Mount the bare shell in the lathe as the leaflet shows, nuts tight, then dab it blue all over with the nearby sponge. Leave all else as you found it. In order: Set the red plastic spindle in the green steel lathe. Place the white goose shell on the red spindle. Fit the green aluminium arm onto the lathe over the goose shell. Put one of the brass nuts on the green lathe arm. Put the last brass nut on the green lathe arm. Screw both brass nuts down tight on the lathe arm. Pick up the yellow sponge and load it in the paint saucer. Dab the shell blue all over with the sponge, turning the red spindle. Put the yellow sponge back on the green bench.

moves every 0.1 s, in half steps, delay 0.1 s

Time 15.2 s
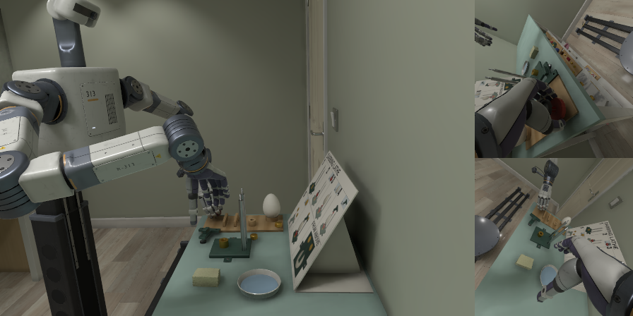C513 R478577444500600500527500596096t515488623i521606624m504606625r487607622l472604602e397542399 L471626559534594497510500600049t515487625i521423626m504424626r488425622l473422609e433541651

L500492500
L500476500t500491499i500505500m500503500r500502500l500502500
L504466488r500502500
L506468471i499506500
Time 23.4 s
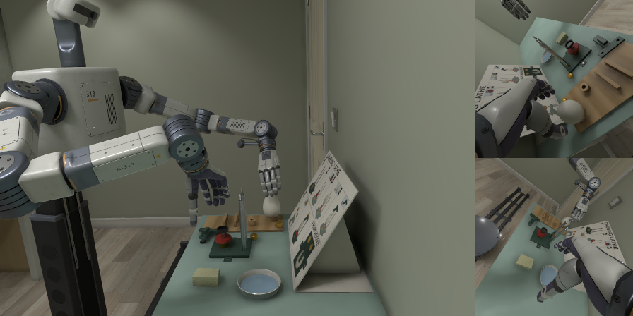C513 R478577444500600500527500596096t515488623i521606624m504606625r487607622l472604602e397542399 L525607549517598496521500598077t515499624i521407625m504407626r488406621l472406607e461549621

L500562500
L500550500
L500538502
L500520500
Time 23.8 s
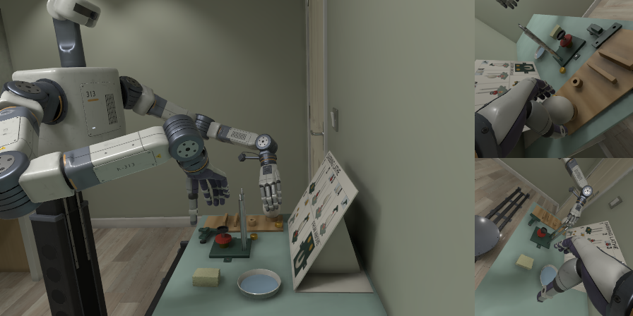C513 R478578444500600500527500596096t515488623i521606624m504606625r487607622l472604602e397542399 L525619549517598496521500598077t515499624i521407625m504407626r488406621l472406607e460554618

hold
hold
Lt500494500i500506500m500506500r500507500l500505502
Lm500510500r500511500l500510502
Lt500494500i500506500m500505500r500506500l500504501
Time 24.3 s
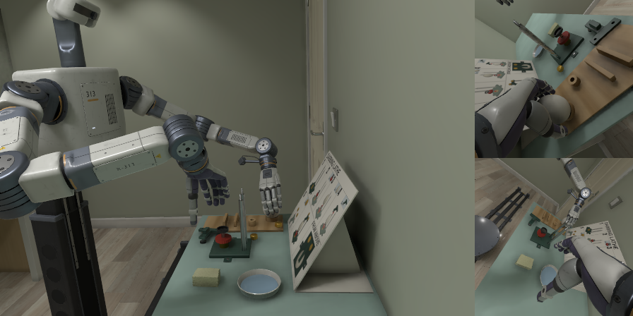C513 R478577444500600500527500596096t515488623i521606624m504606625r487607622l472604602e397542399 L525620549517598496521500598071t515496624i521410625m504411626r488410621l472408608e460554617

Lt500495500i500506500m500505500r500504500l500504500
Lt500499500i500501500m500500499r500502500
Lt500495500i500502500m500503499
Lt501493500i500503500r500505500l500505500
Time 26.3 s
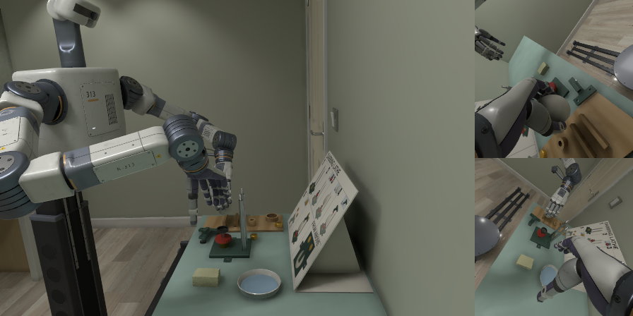C513 R478577444500600500527500596096t515488623i521606624m504606625r487607622l472604602e397543399 L478607530517598494534499594058t515490624i521417625m504417625r488423621l472420609e453553629

L491474414500510502500
L522472408500508500500
L538476414500508500500
L536482424498508500500
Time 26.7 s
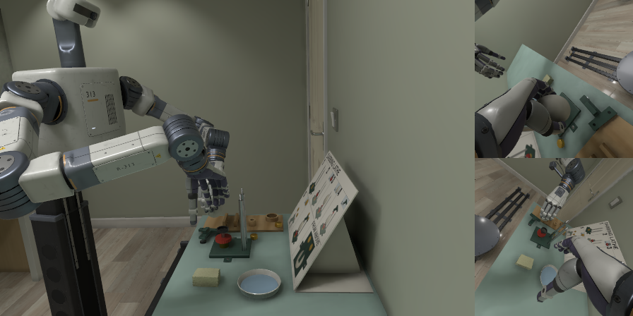C513 R478578444500600500527500596096t515488623i521606624m504606625r487607622l472604602e397542399 L478601511516598493541500591058t515490624i521417625m504417625r488423621l472420609e462556611

L525504449e523500447
L514522474500502500500
L507520491
hold
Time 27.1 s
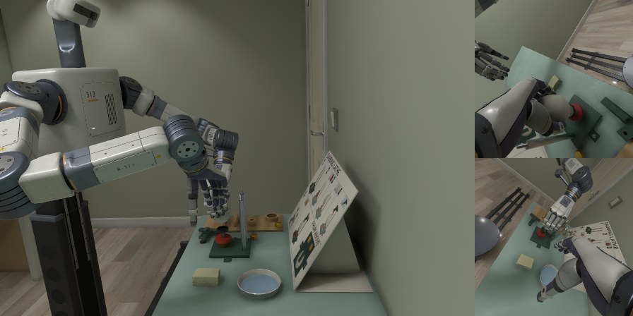C513 R478578444500600500527500596096t515488623i521606624m504606625r487607622l472604602e397543399 L483602502515599493544500590058t515490624i521417625m504417625r488423621l472420609e465557603

hold
hold
L498506500498500500500
L498514502
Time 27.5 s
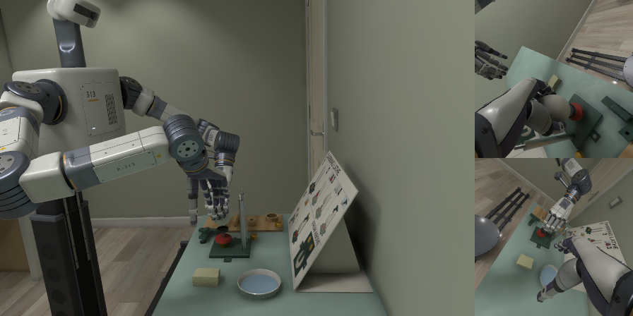C513 R478577444500600500527500596096t515488623i521606624m504606625r487607622l472604602e397543399 L483603502516598492544500590058t515490624i521417625m504417625r488423621l472420609e465557603

L500520502
L500522502
L500514500t499493500
hold
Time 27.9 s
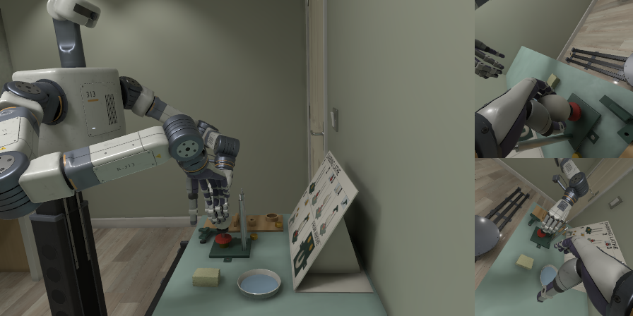C513 R478577444500600500527500596096t515488623i521606624m504606625r487607622l472604602e397543399 L483607502516598492544501590058t515490624i521417625m504417625r488423621l472420609e464559603

L500500500
hold
Lt500494500i500502500m501503500
Lt500498500i500501500m500501500
Lt500501500i500499500m500499500r500499500l500499500
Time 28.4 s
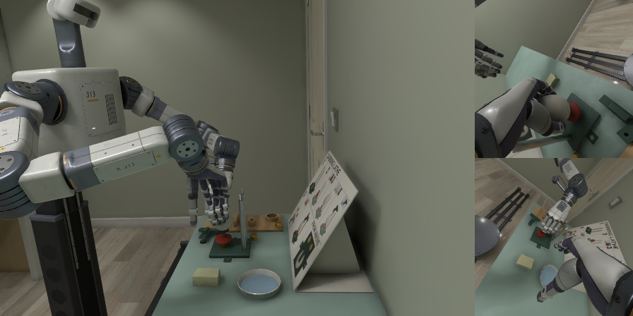C513 R478577444500600500527500596096t515488623i521606624m504606625r487607622l472604602e397543399 L483607502516598492544501590059t514491625i521417625m504417626r488423621l472420609e464559603

Lt500503500i500497500m500497500r500496500l500496500
Lt500505500i500495500m500495500r500494500l500494500
Lt500509500i500491500m500491500r500485500l500489499
Lt501506500i500493500m500493500
hold
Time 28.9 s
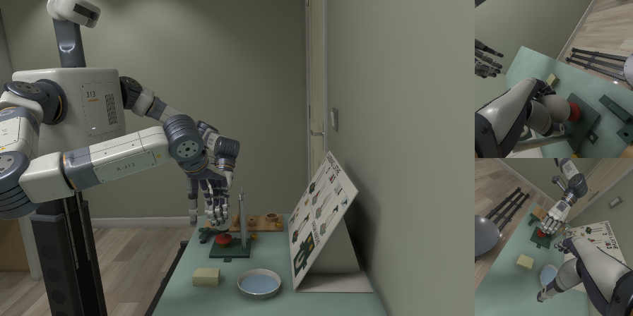C513 R478577444500600500527500596096t515488623i521606624m504606625r487607622l472604602e397543399 L483607502516598492544501590074t514498625i521409625m504409626r488412622l472410609e464559603

L500496500l500497499
L500480500
L500460500
L500448498
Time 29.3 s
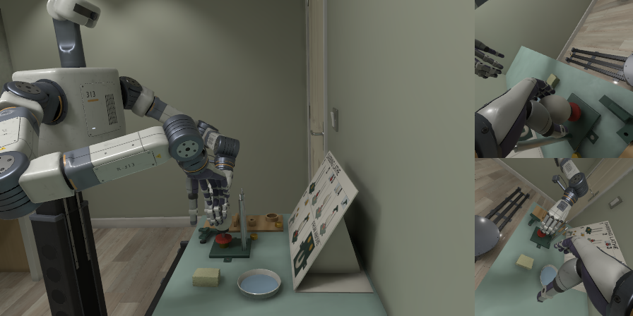C513 R478577444500600500527500596096t515488623i521606624m504606625r487607622l472604602e397543399 L483604502516598492544501590077t515499625i521407625m504407626r488407621l472406608e465557604

L500446500
L500448500
L500458500500498502500
L500476500
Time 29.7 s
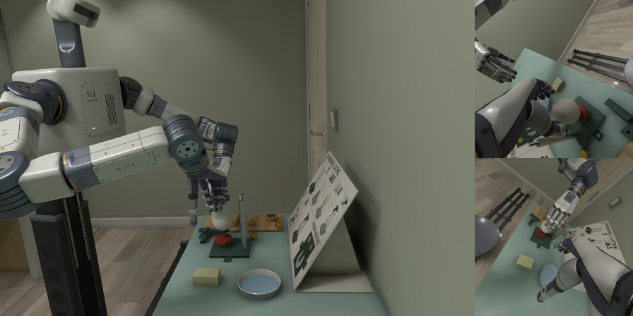C513 R478577444500600500527500596096t515488623i521606624m504606625r487607622l472604602e397543399 L482593502516598491544501590078t515499625i521407625m504407626r488407621l472406607e467553604

L500494500500500500500
hold
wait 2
Lt500501500i500498500r500501500
Lt500505500i501494500m501496500r500517497l501507502
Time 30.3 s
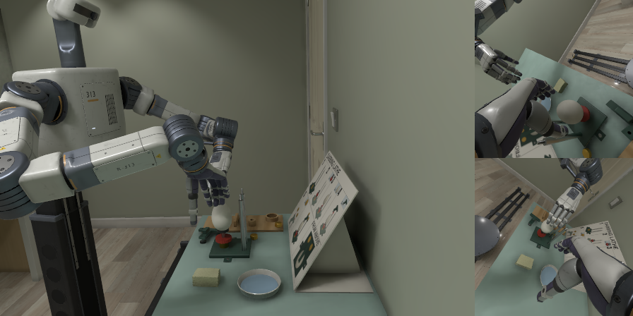C513 R478577444500600500527500596096t515488623i521606624m504606625r487607622l472604602e397543399 L483591502516598491543501590078t515499625i521407625m504407626r488407621l472406607e467553604

Lt500510499i502491500m502491500r501544480l504532500
Lt500511499i502493500m502488500r502547460l507553479
Li502494499r502531451l506545455
Lr501511470l502519457
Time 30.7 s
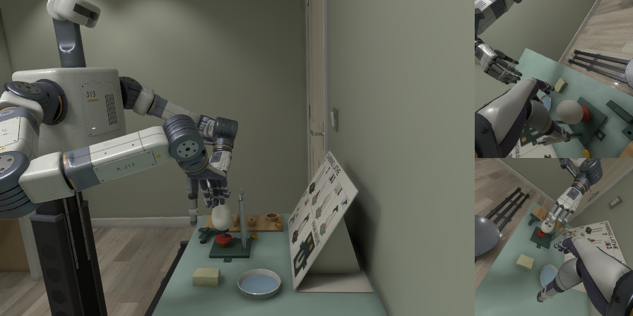C513 R478577444500600500527500596096t515488623i521606624m504606625r487607622l472604602e397543399 L483591502516598491543501590096t515511623i523397625m506395626r489458582l479460587e467553604

Lt500501500r501502489l500502476
Lr500500498l500499491
L500498502500498500500t500490501i500506501m500505500r500500495l500500496
L498484502497482504500t500487502i500512501m500511500
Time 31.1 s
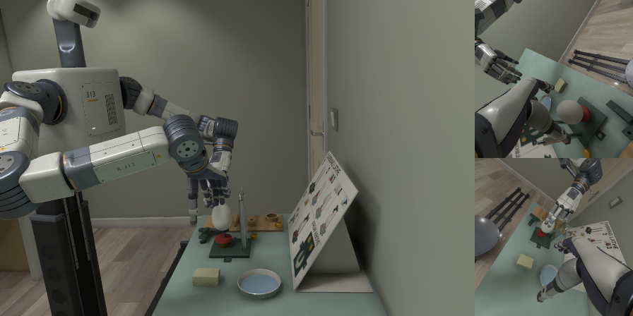C513 R478578444500600500527500596096t515488623i521606624m504606625r487607622l472604602e397543399 L482591502515598492543501590096t515511623i524396625m506395626r490460569l479462561e467553604

L492472503497464506500t500486501i500513500m500511499r500500497
L478478511497448508500i500511500m500511500
L463494519495436509500i500511500m500512500
L448514525494432511500i500512500m500512500
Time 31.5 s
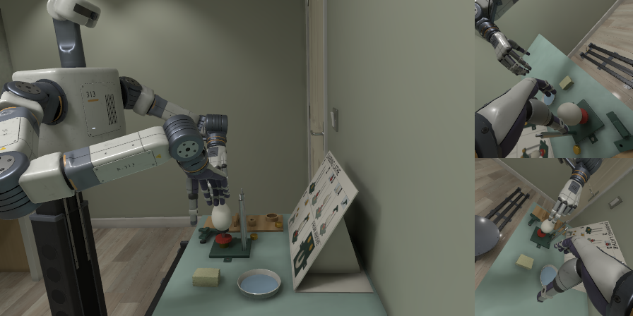C513 R478578444500600500527500596096t515488623i521606624m504606625r487607622l472604602e397543399 L478587504513599494507505600069t515495626i524413626m506411625r490460566l478461560e463555610

L439530530494430511500t500498498i500511500m500512500
L437538532494428511500t500491499i500512500m500512500
L441538530494430511500t500489500i500507500m500512500
L456540530494430511500t500488500i500506500m500505500
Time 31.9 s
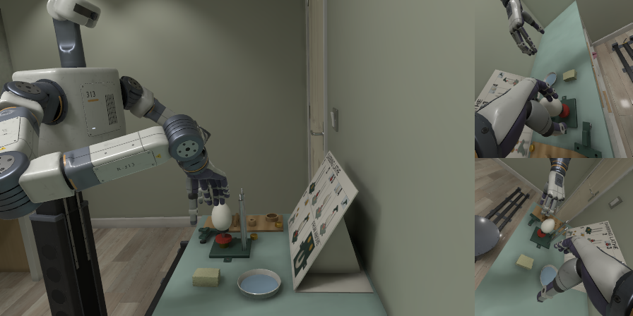C513 R478577444500600500527500596096t515488623i521606624m504606625r487607622l472604602e397543399 L465594511507600495456508589047t515489624i524427626m506426625r490460566l478461560e450566617

L473544533494428511500t500489500i500504500m500504500
L495550536497430510500t499500500i500501500m500501500
R500500500 L515556536497430510500t500494499i500505499m500506499r500500499l501500499
L528560534497432510500t500496500i500501500m500501500r500499500l501500500
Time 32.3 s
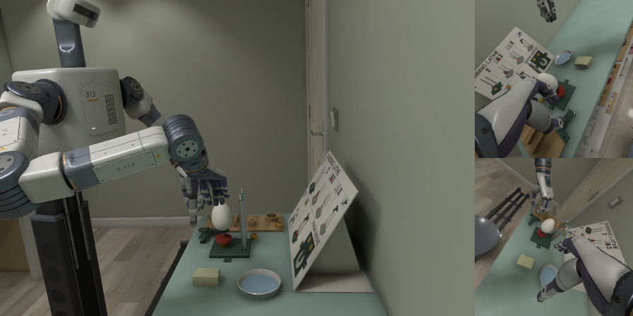C513 R478577444500600500527500596096t515488623i521606624m504606625r487607622l472604602e397543399 L462605519502600493416505554036t515481624i524431625m506431625r490460566l478461560e435577617

L530560530497438510500
L523556521497460506500t500495500i500501500m500501500
L513548512500484502500t500499500i500499500m500499500
L505528505e497498504
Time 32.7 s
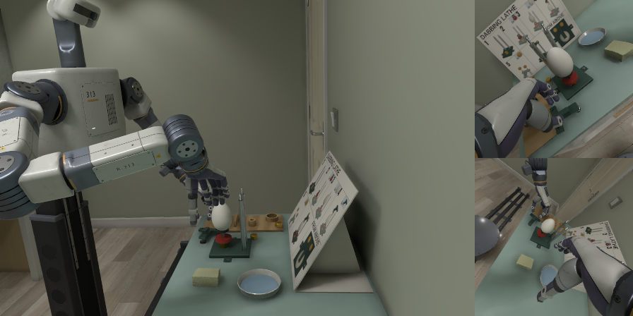C513 R478577444500600500527500596096t515488623i521606624m504606625r487607622l472604602e397543399 L467617523499600491403502525028t515475624i524432625m506432625r490459566l479461560e427582616

Lr500501500
hold
L500500500500500500500
L500504500
L500520500500500502500
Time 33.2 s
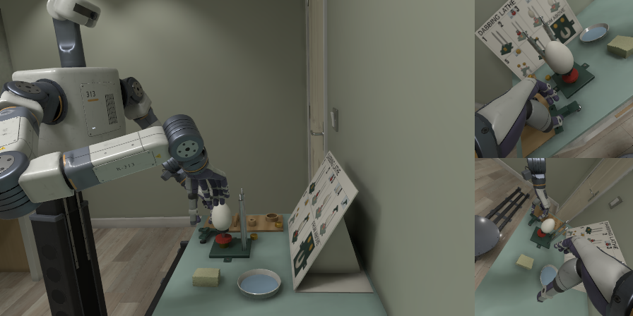C513 R478578444500600500527500596096t515488623i521606624m504606625r487607622l472604602e397542399 L467618524499600491403502525031t515476624i524431625m506430625r490460566l479461560e427582616

L502536500497500506500
L502540500
L500532500
L498520500
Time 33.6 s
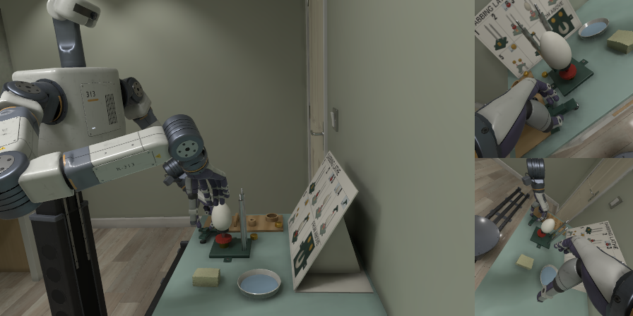C513 R478577444500600500527500596096t515488623i521606624m504606625r487607622l472604602e397542399 L467625524497599490403500525031t515476624i524431625m506430625r490460566l479461560e426582616

hold
hold
hold
Lt500495500i500505500m500505500
hold
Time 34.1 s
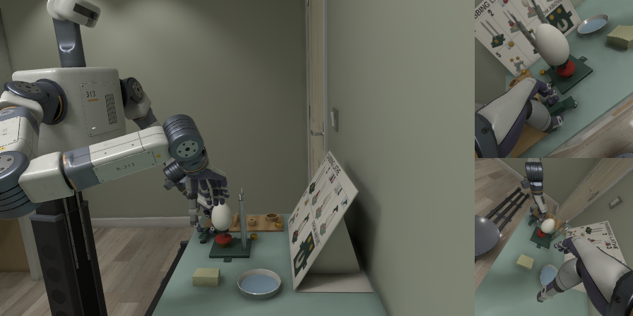C513 R478577444500600500527500596096t515488623i521606624m504606625r487607622l472604602e397542399 L467627524497599489403500525029t515475624i524432625m506431625r490460566l479461560e425582616

Lt500495500i500505500m500505500
Lt500496500i500505500m500505500
Lt500496500i500505500m500505500
Lt500496500i500506500m500505500
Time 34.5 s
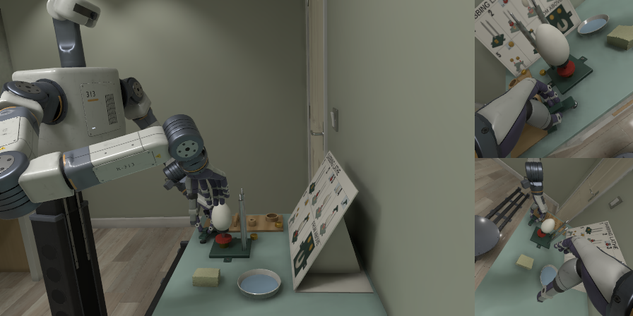C513 R478577444500600500527500596096t515488623i521606624m504606625r487607622l472604602e397542399 L467627524497599489403500525016t515469624i524439626m506438625r490460566l479461560e425582616

Lt500496500i500505500m500505500
Lt500496500
Lt500495499i499502499m500501499r500500499l500500499
Lt501490497i499504498m500503498r500500497l500500498
Lt501485494i499506497m500506496l501500497
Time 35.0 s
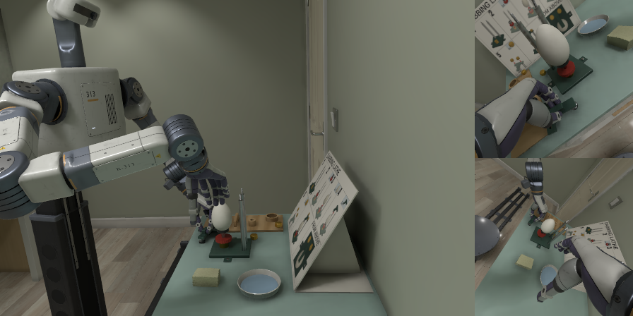C513 R478577444500600500527500596096t515488623i521606624m504606625r487607622l472604602e397542399 L467627524497599489403500525011t515467625i524442626m506441626r490460566l479461559e425582616

Lt501486495r500500497
L500490500i498508498m500508497r500500497l501499497
L500474500r500500497
L502456498500506500500r500500497l500500498
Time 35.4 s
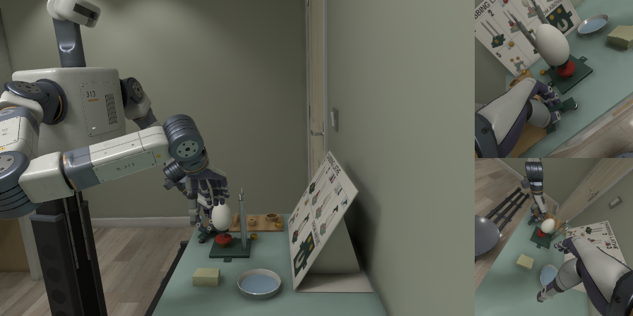C513 R478577444500600500527500596096t515488623i521606624m504606625r487607622l472604602e397542399 L467625524497599490403500525010t515466624i524442626m506441625r490460562l479461556e426582616

L500446498502518498500i499508497r500500497l500500498
L502430500502534498500e547464525
L502412498503552496500r500499497l500499498e564446535
L509402493503564496500e575434530
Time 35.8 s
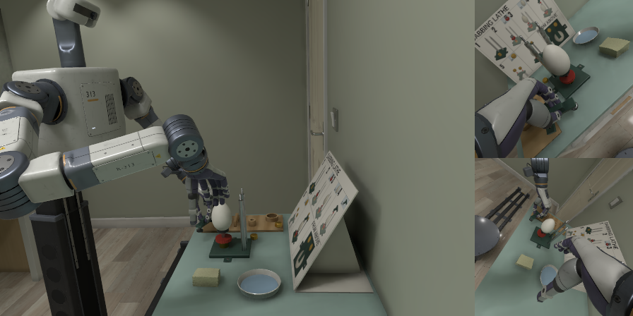C513 R478577444500600500527500596096t515488623i521606624m504606625r487607622l472604602e397542399 L468612523497600491409501542009t515466624i524442626m507441625r490460559l479460553e435575621

L519402482503570496500
L533414468503570496500t502486496r500499499l500499499
L549424454503570496500
L558432443503570496500
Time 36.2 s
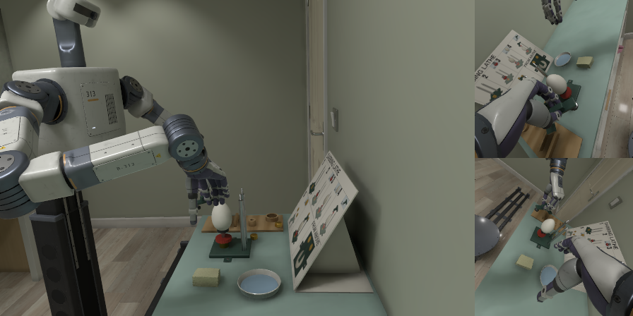C513 R478577444500600500527500596096t515488623i521606624m504606625r487607622l472604602e397542399 L472592519497600496443501582010t515466624i524443625m507442625r490459557l478459552e453561620

L565438440503568496500r499498499l500499499
L565444440503566496500
L560448442501564496500
L545468454501550496500
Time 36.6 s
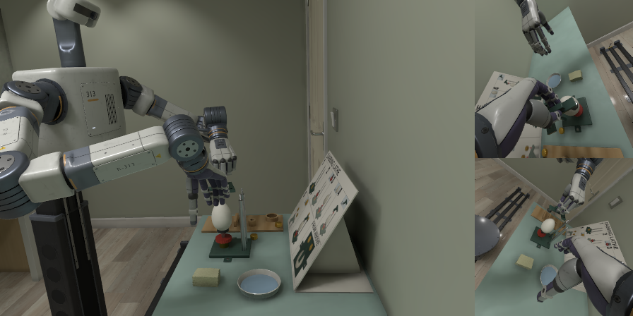C513 R478578444500600500527500596096t515488623i521606624m504606625r487607622l472604602e397542399 L486579506498600500490500599010t515466624i524443625m507442625r490457556l478458551e468551604

L528500471500530498500
L512516487500514500500
L502510498
hold
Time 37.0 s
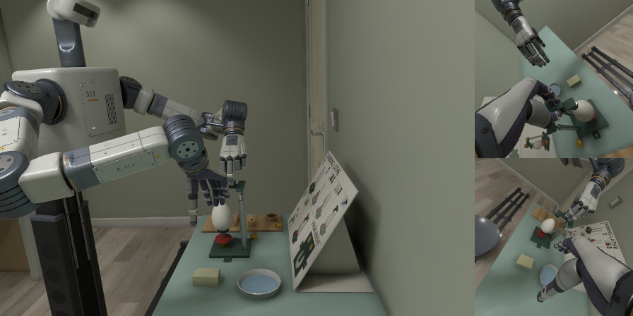C513 R478578444500600500527500596096t515488623i521606624m504606625r487607622l472604602e397542399 L492579500499600500510500599010t515466624i524443625m507442625r490457556l478458551e470550598

hold
L500500500
L500502500498498498500
L498504500495494495500
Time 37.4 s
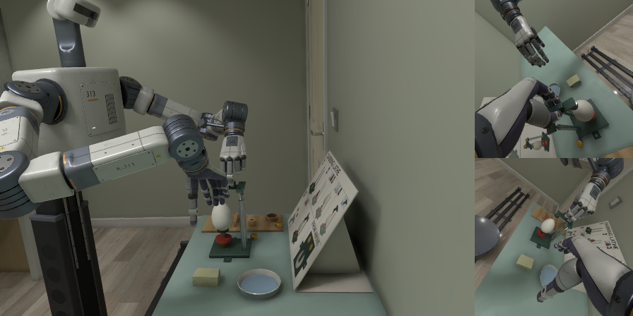C513 R478577444500600500527500596096t515488623i521606624m504606625r487607622l472604602e397542399 L492579500500600500510500600010t515466624i524443625m507442625r490457556l478458551e470551599

L498506502493494495500
L498508502
L500512500498498500500
L500512498
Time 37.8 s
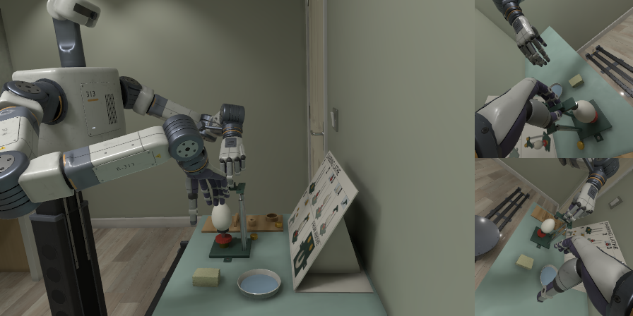C513 R478577444500600500527500596096t515488623i521606624m504606625r487607622l472604602e397542399 L491581500502600496507504600010t515466624i524443625m507442625r490457556l478458551e468553601

L500512498
L500510500
L500510502
L500510502
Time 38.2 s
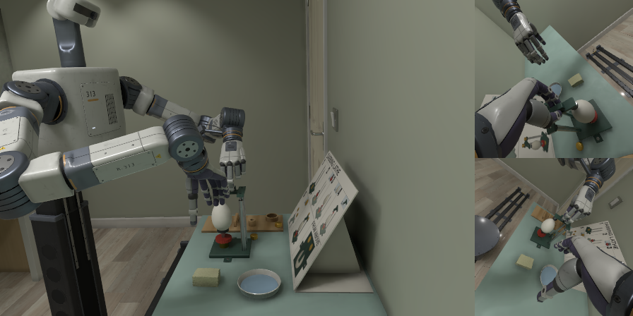C513 R478578444500600500527500596096t515488623i521606624m504606625r487607622l472604602e397542399 L491583500502600496506504600010t515466624i524443625m507442625r490457556l478458551e468554601

L500512500
L500512500
L498512500
L500508500
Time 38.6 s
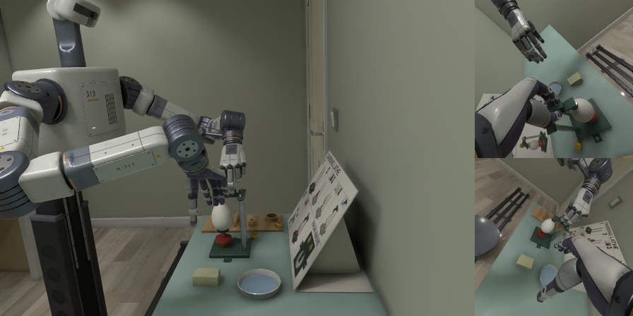C513 R478577444500600500527500596096t515488623i521606624m504606625r487607622l472604602e397542399 L491586500502600496506504600010t515466624i524443625m507442625r490457556l478458551e467555601

hold
L500500500
hold
hold
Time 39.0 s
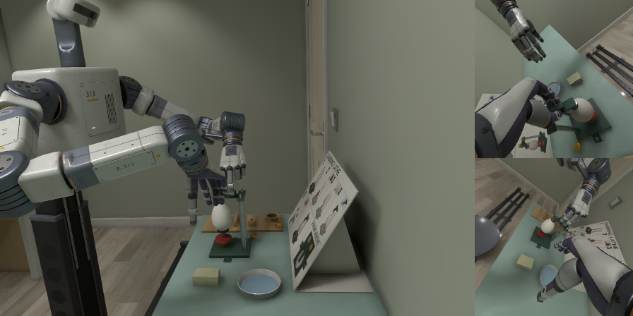C513 R478577444500600500527500596096t515488623i521606624m504606625r487607622l472604602e397542399 L491586500502600496506504600009t515466624i524443625m507442625r490457556l478458551e467555601

hold
hold
hold
Lt501493498i499503499m500504498
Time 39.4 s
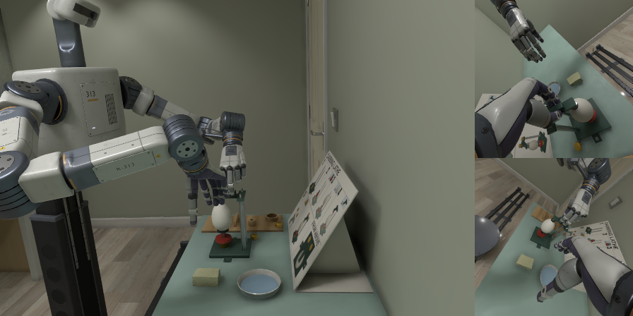C513 R478577444500600500527500596096t515488623i521606624m504606625r487607622l472604602e397542399 L491586500502600496506504600010t515466624i524443625m507442625r490457556l478458551e467555601

Lt499500500i500501500m500501500
Lt500502500i500498500m500498500
Lt500504500i500496500m500496500
Lt500510500i501489500m500488500r500501502l500501501
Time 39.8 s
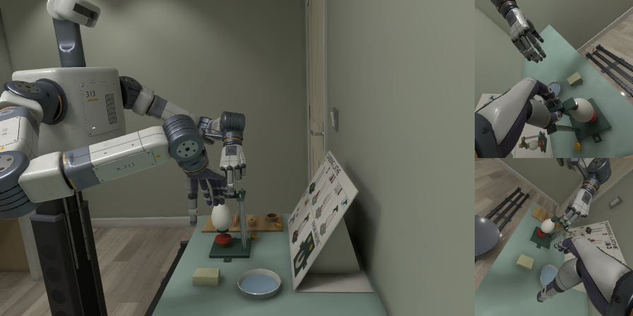C513 R478577444500600500527500596096t515488623i521606624m504606625r487607622l472604602e397542399 L491586500502600496506504600013t515469624i524441626m507440625r490457556l478458551e467555601

Lt500512500i500487500m500487500r501503503l501503503
Lt500507500m500491500r500502506l500501504
Lr500501504l500500505
Lr500500503l501501504
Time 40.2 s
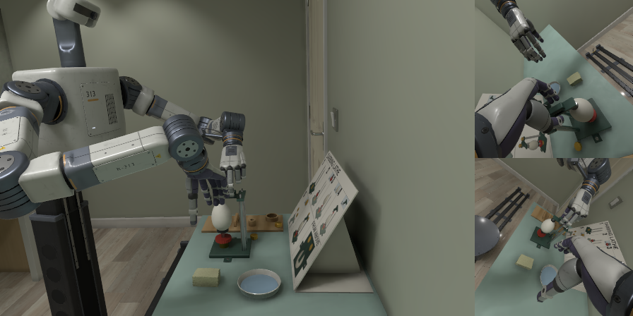C513 R478577444500600500527500596096t515488623i521606624m504606625r487607622l472604602e397542399 L491586500502600496506504600036t515479624i524428626m507428625r490460560l478460554e467555601

Lr500500502l501501504
L500488500r500500502l501501503
L500470500r500500502
L500454500500494500500r500500502
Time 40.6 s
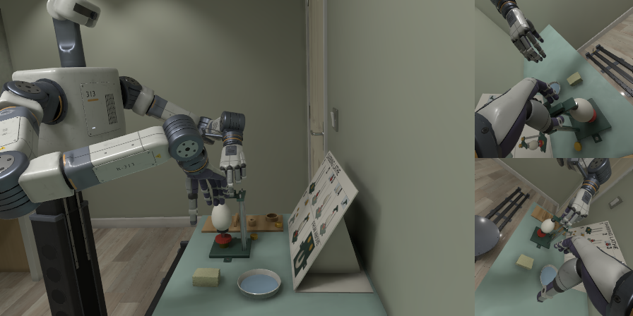C513 R478577444500600500527500596096t515488623i521606624m504606625r487607622l472604602e397542399 L491584500502600496506504600037t515479624i524428626m507427625r490460564l479461559e468554601

L500448500500484500500r500500502
L509456507500466500500
L522476519502448502500
L536500531500436502500
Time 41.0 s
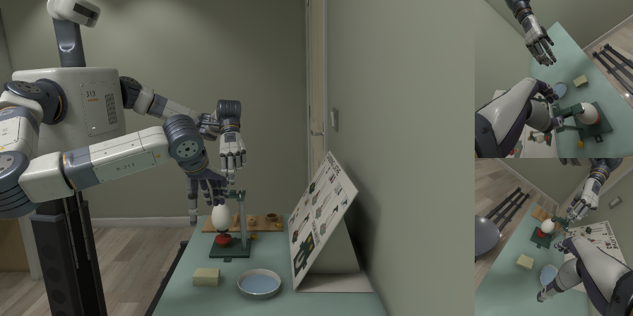C513 R478577444500600500527500596096t515488623i521606624m504606625r487607622l472604602e397542399 L493575501503600497487503599037t515479624i524428626m507427625r490460566l479461559e469551603

L549526541500432502500
L556540546500432502500
L558544548500432502500
L558546548502432502500
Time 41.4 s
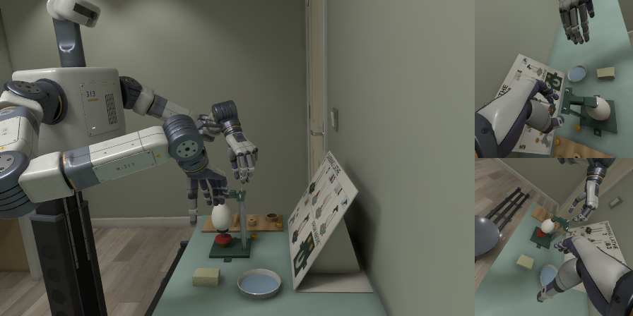C513 R478577444500600500527500596096t515488623i521606624m504606625r487607622l472604602e397542399 L504580510502600498441503580037t515479624i524428626m507427625r490460566l479461559e464555608

L558546548502430500500
L556546546500432500500
L558546548500432502500
L558546548502432502500
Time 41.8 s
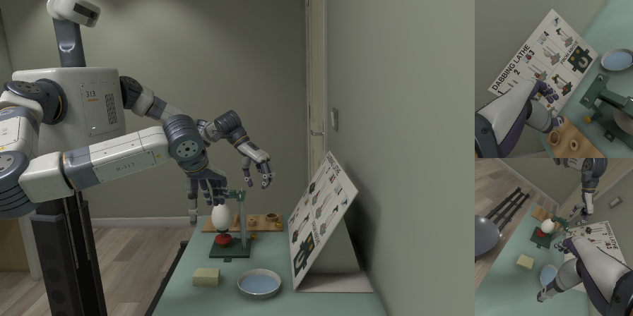C513 R478577444500600500527500596096t515488623i521606624m504606625r487607622l472604602e397542399 L516590521502600498408502540037t515479624i524428626m507427625r490460566l479461560e461560607

L554546546502432500500
L547554539502430500500e499520460
L535564527502432502500e499520449
L522572515502432502500e494526439
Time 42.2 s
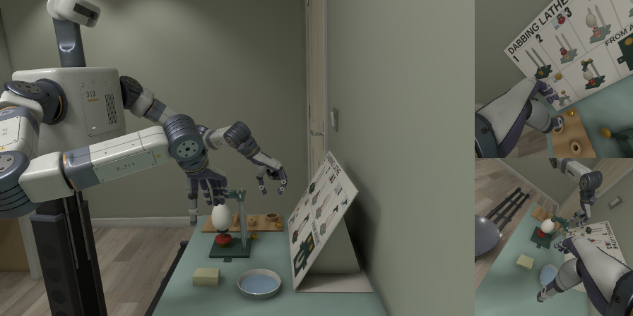C513 R478577444500600500527500596096t515488623i521606624m504606625r487607622l472604602e397542399 L528601531501600499401501489037t515479624i524428626m507427625r490460566l479461560e460565598

L507576505502436502500
L500572500502450500500
L498562498500476500500
L498542500500494500500
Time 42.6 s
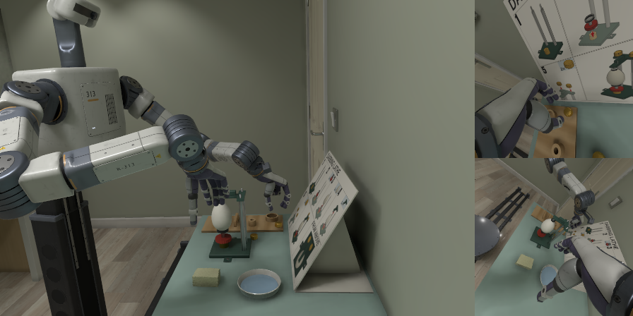C513 R478578444500600500527500596096t515488623i521606624m504606625r487607622l472604602e397542399 L530616532500600500414500450037t515479624i524428626m507427625r490460566l479461560e458570587

L500518502
hold
hold
hold
